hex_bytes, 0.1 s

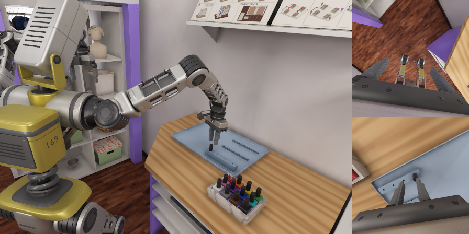R 211 524 851, -1 100 -2, -45 1 89, 30. L -439 294 1000, 0 100 0, 98 0 -20, 110. Base. Camera 628, 2 43 90, 100 -5 0

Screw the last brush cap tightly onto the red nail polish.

7EA83780A7F77ED74CBA8800800800800800800000800800800
